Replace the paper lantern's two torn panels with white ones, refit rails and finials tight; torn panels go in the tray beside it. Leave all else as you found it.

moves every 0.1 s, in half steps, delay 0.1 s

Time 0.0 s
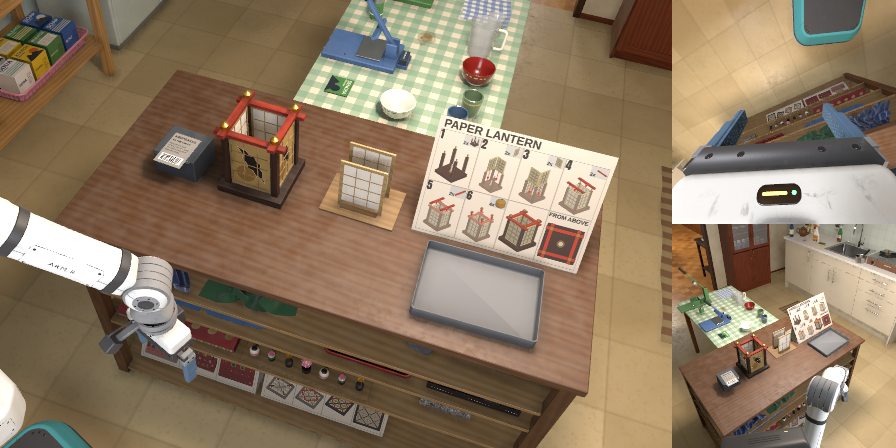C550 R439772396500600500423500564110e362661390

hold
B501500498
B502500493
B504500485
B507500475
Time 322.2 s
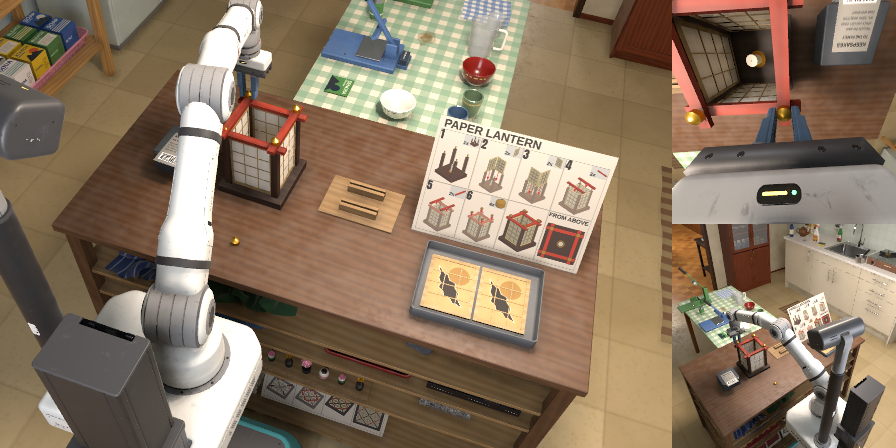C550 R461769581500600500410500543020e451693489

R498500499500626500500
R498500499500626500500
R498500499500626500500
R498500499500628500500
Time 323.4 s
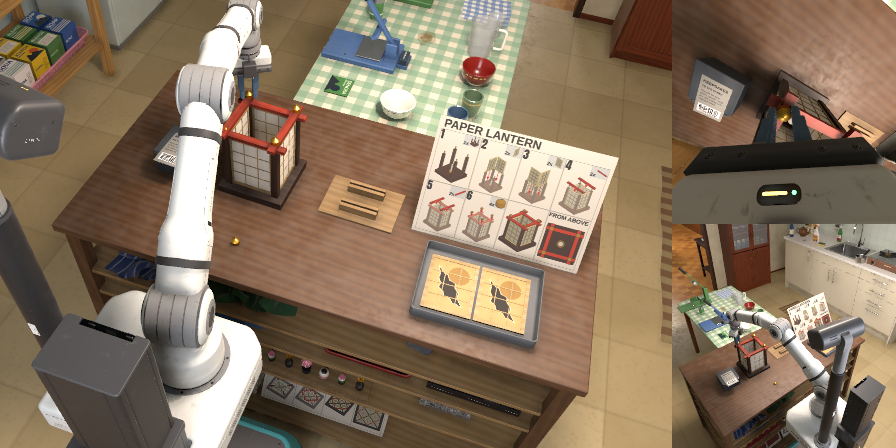C550 R461769580500600499598500519020e451693489

hold
hold
R500500500500472500510
R500500500500440500500
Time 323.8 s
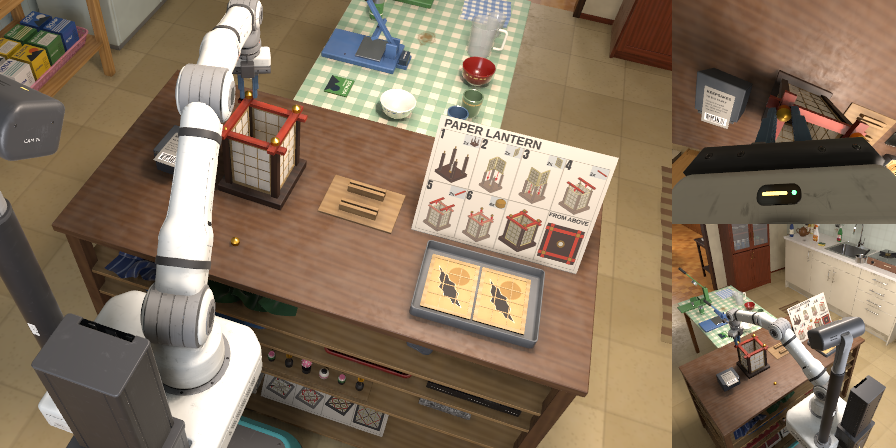C550 R461769580500600499599500511020e451693489

R500500500500408500500
R500500500500388500500
R500500500500376500500
R498500499500374500500
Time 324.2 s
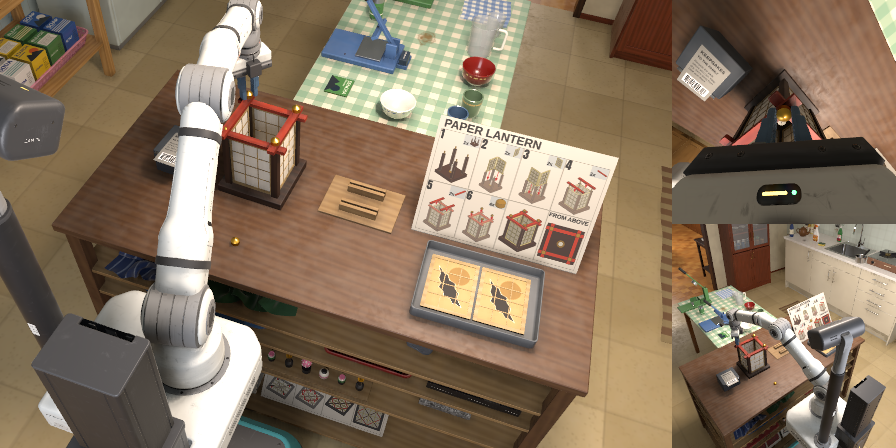C550 R461769580500600499578500563020e451693489

R498500499500374500500
R500500500500374500500
R500500500500372500500
R500500500500372500500
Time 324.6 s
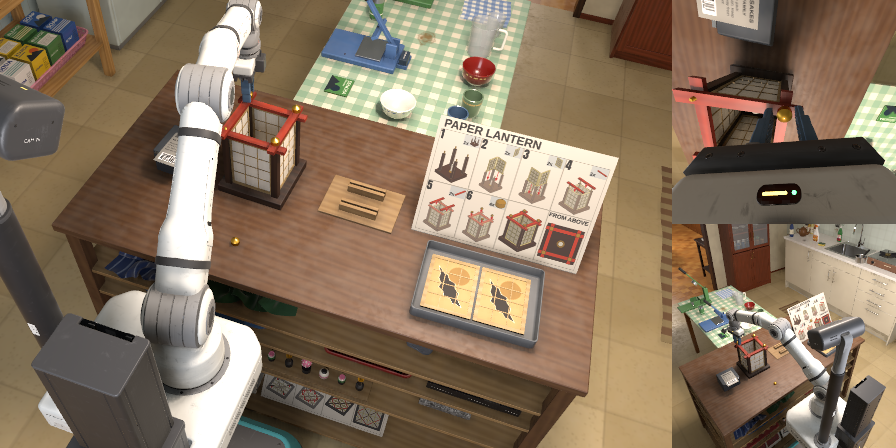C550 R461769580500600500501500600030e450693489

R500498500500374500500
R500498500500374500500
R500500500500374500500
R500500500500374500500
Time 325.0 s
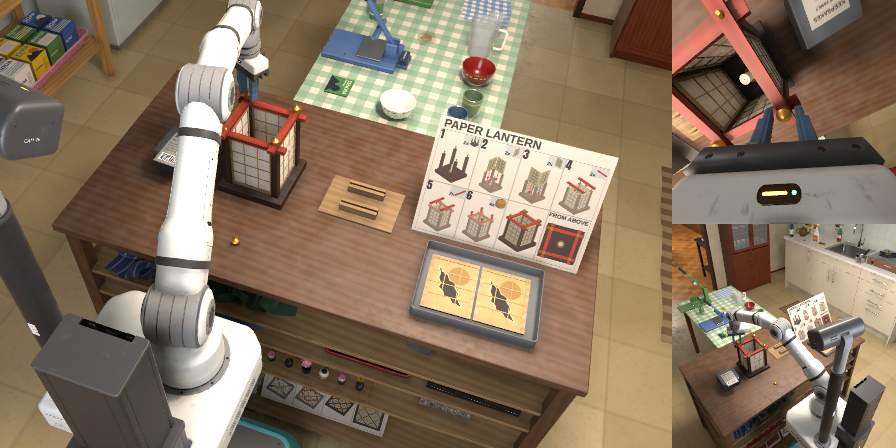C550 R461769580500600500423500564030e451693489

R501500498498374499500
R501500498498372499500
R498500499500372500500
R500498500500374500500
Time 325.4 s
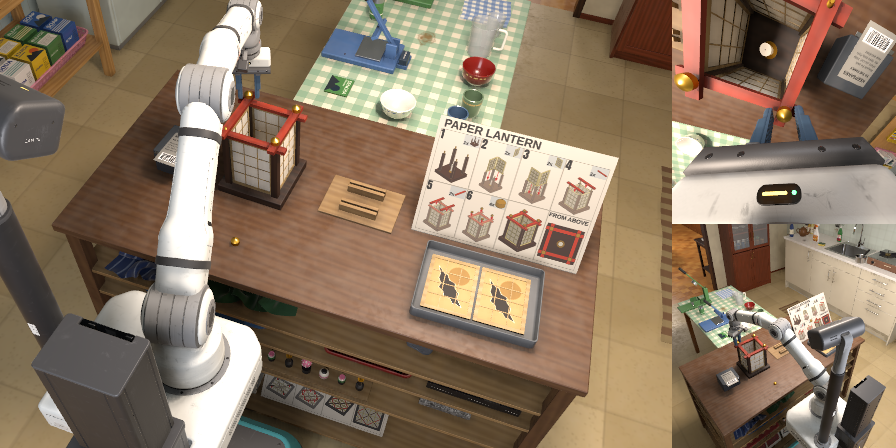C550 R461769580500600500402500481030e451693489

R500498500500374500500
R500500500500374500500
R500500500500374500500
R500498500500376500500
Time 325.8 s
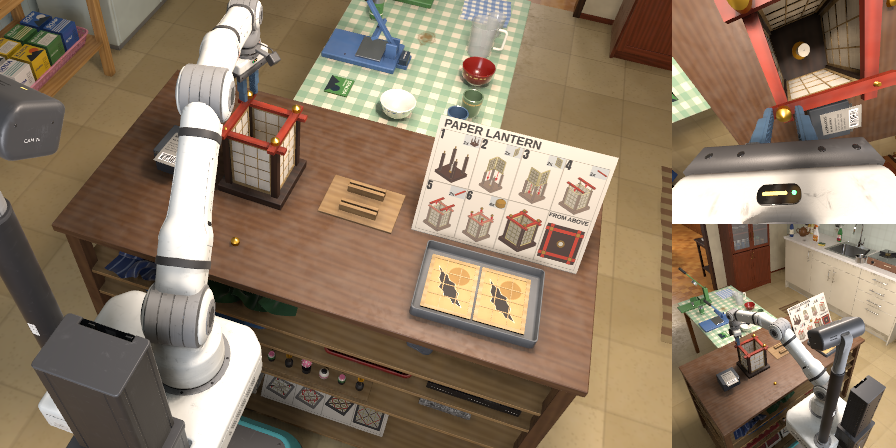C550 R461769580500600500453499412030e451693489

R500498500500394500500
R500500500500424500469
R500500500500482500500
R500500500500540500500
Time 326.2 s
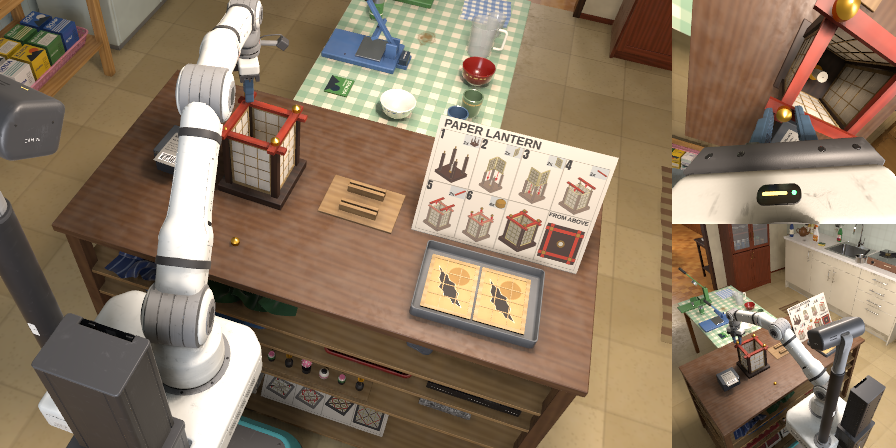C550 R461769580500600499523499403030e451693489

R500500500500586500500
R500500500500612500500
R500500500500624500500
R500500500500628500500
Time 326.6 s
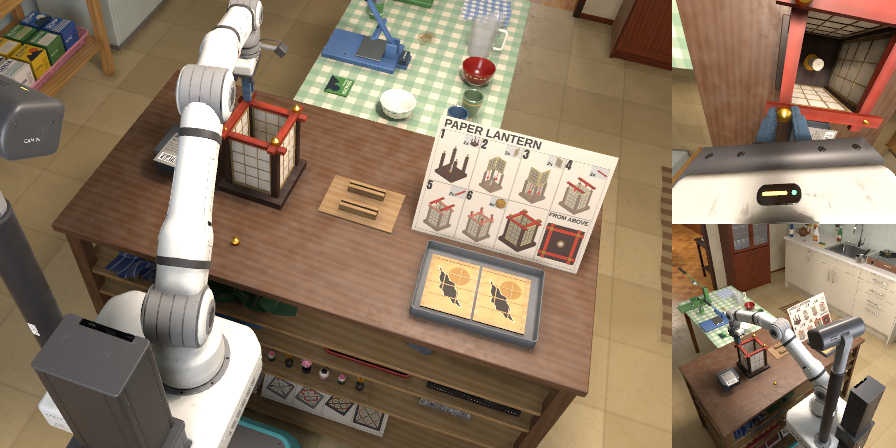C550 R461769580500600499476499403021e451693489

R500500500500628500500
R500500500500626500500
R500500500500626500500
R500500500500626500500
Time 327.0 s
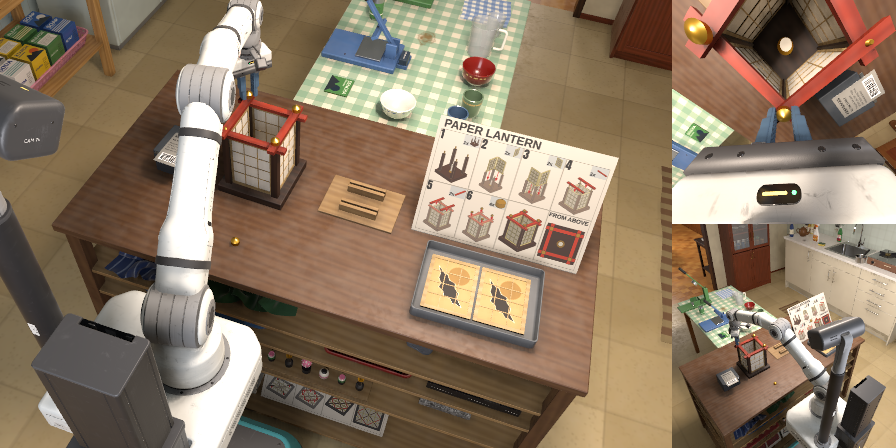C550 R461769580500600500410499457021e451693489

R500500500500628500500
R500500500500628500500
R500500500500626500500
R500500500500626500500
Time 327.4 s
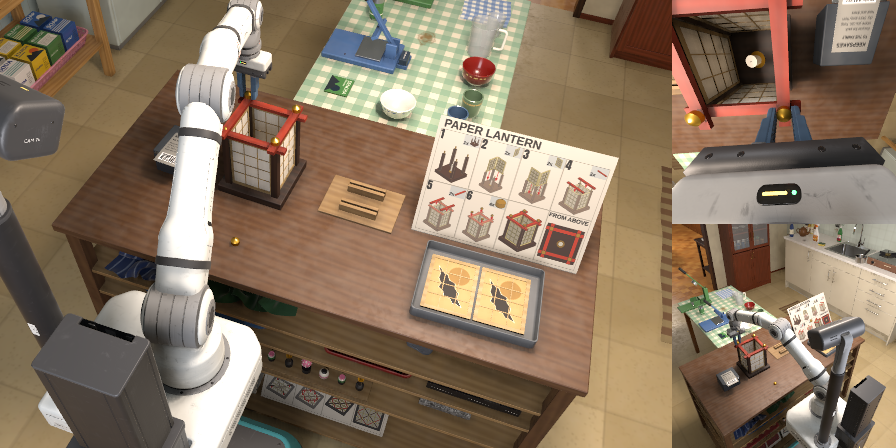C550 R461769580500600500410500543021e451693489

R500500500500626500500
R500498500500626500500
R498498499500626500500
R498498499500628500500
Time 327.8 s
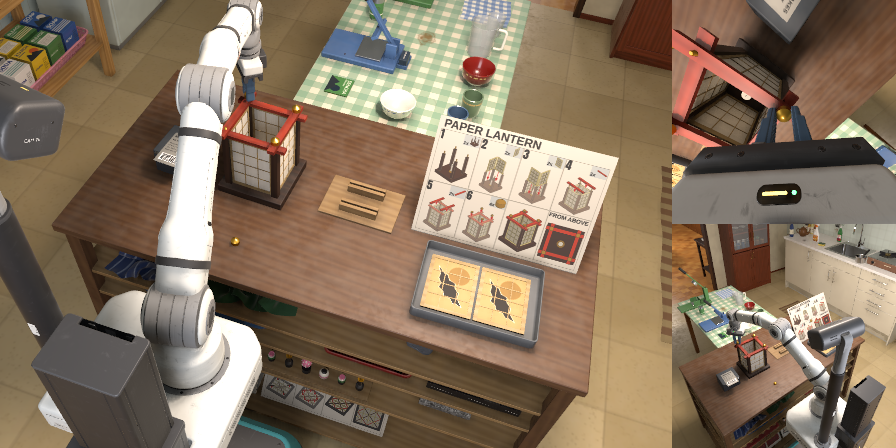C550 R461769580500600500476500597021e451693489

R498498499500628500500
R498498499500626500500
R498498499500626500500
R498498499499624502500
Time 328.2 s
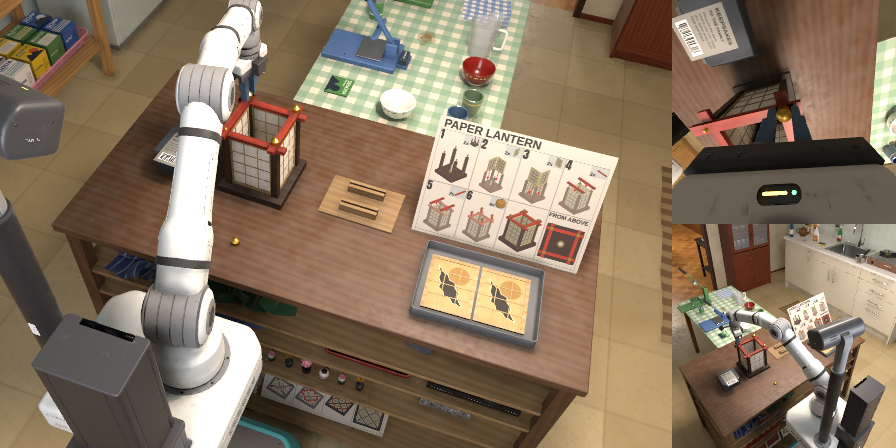C550 R461769580500600500560500580021e451693489

R498498499499606502500
R500498500500580500500
R500498500500546500500
hold
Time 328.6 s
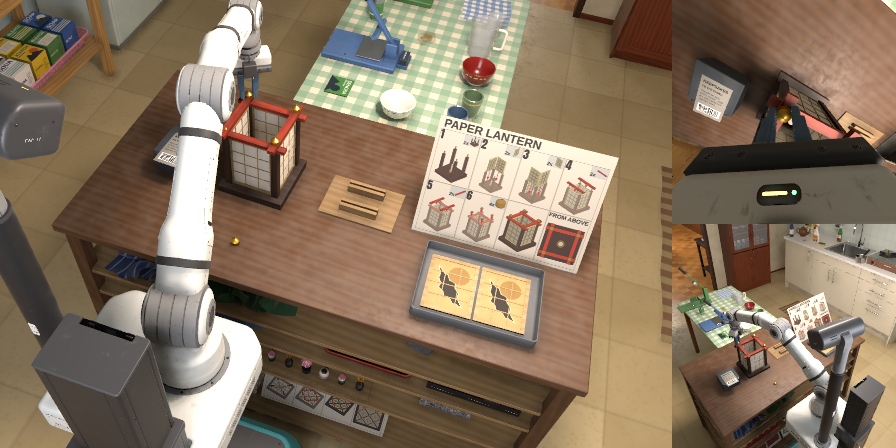C550 R461769580500600500598500519021e451693489

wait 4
R499498497
hold
hold
R499496497500502500520
hold
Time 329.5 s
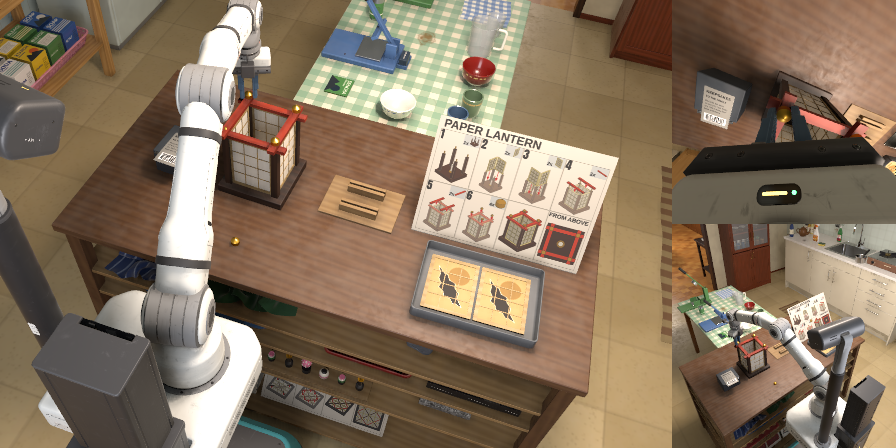C550 R461769581500600500599500512020e451693489

R499498497500500500500
hold
R500500500
hold
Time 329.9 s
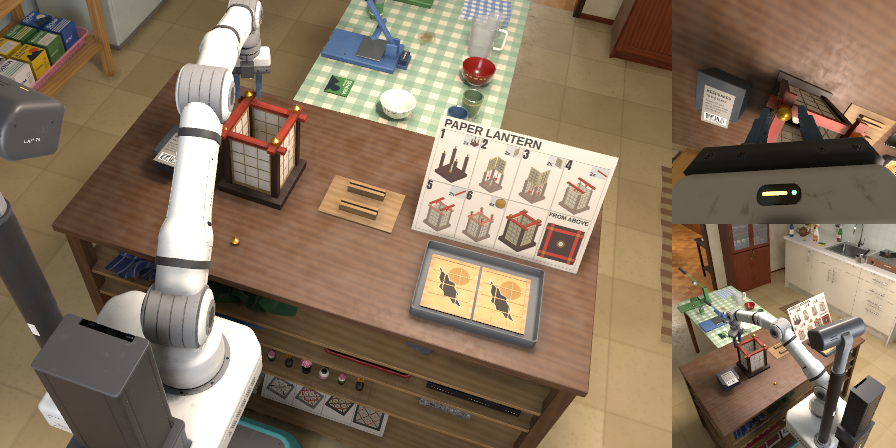C550 R461769580500600500599500512040e451693489

R500496500
R500480500
R499460497
R499442483500490500500
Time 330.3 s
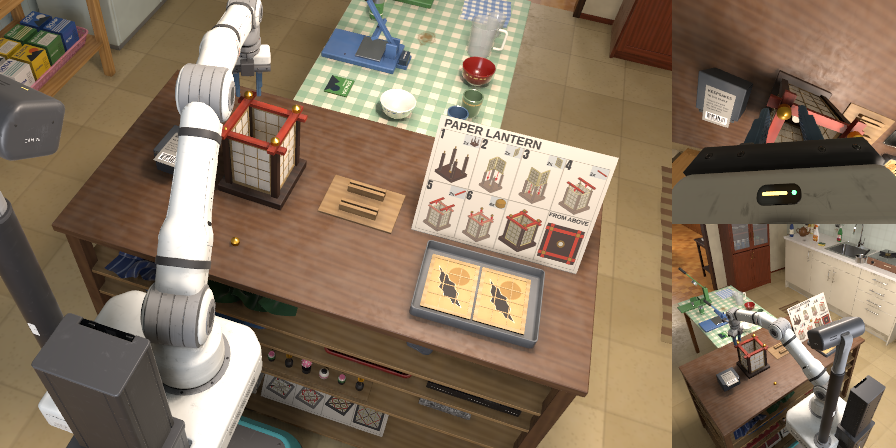C550 R461766580500600500599500511040e451693489

R498438461500474500500
R496452427500444500500
R495474395500414500500
R492500373500392500500
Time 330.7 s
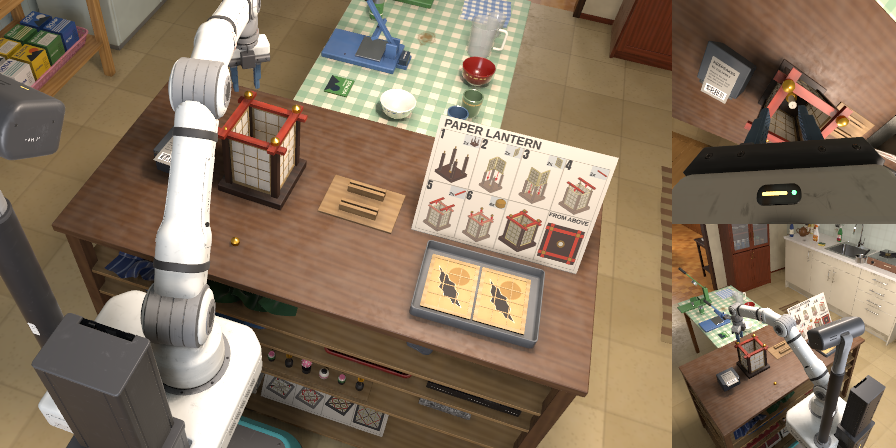C550 R460756570500600500593500537040e450684481

R493520368500382500500
R492538370498380499500
R492548373498380499500
R492556377497380501500
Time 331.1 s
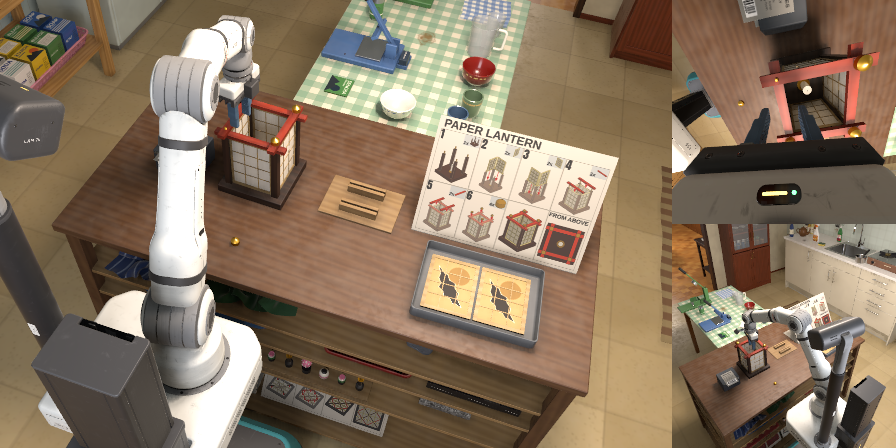C550 R459761544500600500536499593040e448668460

R494564381497380501500
R494574388497380501500
R495584395500380500500
R494594404500380500500
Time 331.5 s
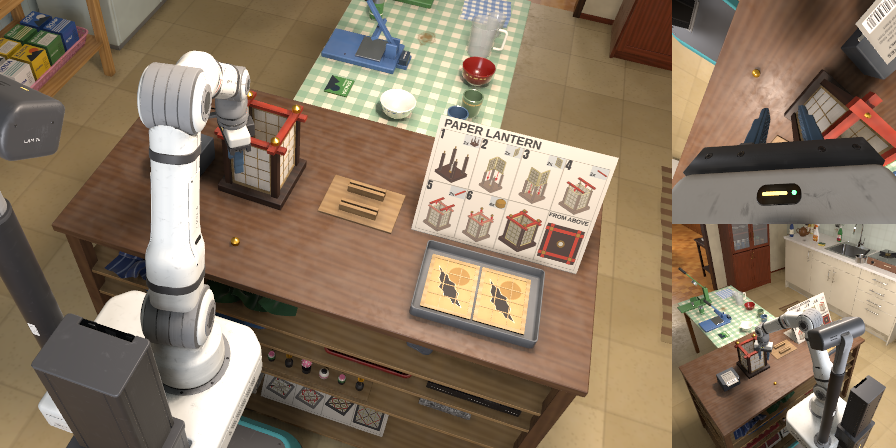C550 R457774521500600500455500589040e447661446

R495602414498384499500
R496608434498412499500
R498608454500444500500
R499592476500474500500
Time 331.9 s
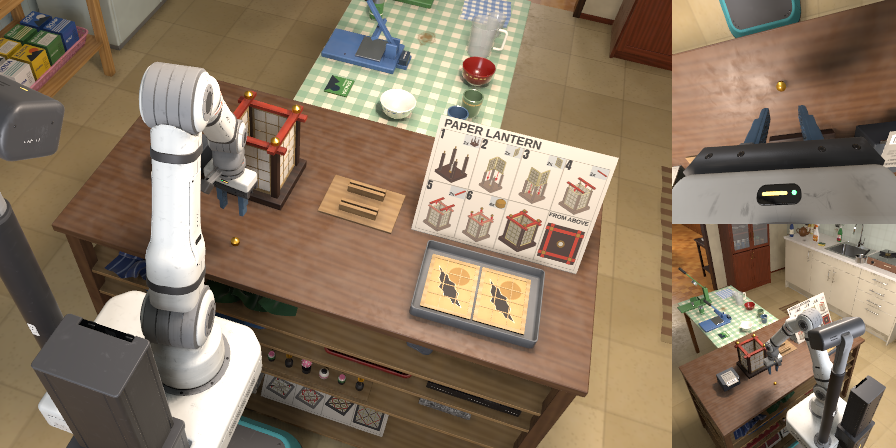C550 R457795505500600500408500539040e448662447

R499570490
R498544499
R500526500
R500510500
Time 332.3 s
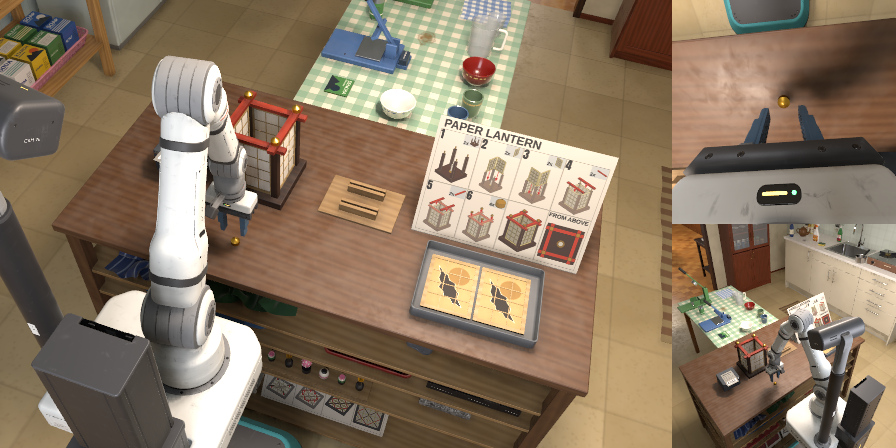C550 R456809503500600500405500532040e449667458

hold
hold
R500514500
R500530500
R502542501
